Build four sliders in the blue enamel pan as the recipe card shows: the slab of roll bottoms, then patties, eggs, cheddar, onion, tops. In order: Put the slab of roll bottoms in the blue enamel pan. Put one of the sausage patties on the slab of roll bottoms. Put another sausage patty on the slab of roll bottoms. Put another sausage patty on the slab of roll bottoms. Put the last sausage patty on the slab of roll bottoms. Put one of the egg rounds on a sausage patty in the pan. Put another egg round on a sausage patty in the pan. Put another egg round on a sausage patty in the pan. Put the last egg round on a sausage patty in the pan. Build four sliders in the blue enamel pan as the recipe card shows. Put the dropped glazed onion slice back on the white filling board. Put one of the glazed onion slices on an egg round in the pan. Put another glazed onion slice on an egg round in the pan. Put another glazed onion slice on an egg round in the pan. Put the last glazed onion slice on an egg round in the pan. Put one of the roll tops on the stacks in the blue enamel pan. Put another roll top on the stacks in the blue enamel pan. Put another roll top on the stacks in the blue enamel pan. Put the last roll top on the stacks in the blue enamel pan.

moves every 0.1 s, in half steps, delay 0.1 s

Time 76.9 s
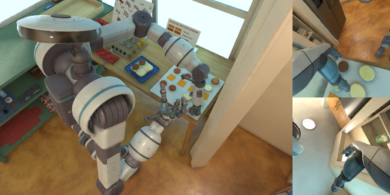C557 R520672367497409541546462419119t521486652i530630654m506630654e442767291 L565772414498597524492476597110t521507653i534377655m509377654e486676492

L499528510501494498500
L493510519501486498500
L490500530500484500500
L491500543500482500500
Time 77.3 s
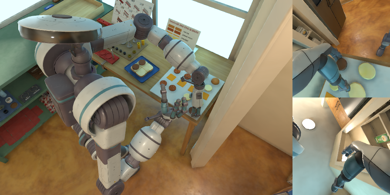C557 R520672367497409541546462419119t521486652i530630654m506630654e443767291 L565777417497597524487475596110t521507653i534377655m509377654e484677494

L489502551500476500500e471486538
L485500556500468500500e466478543
L480500551498464499500e466476543
L479500542498464499500
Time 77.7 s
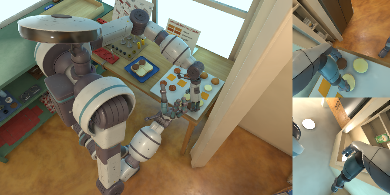C557 R520672367497409541546462419119t521486652i530630654m506630654e442767291 L562777426493597524471475592110t521507653i534377655m509377654e479674500

L478500536500466500500
L480498530500464500500
L479500525499464502500
L477502523500464500500e480468520
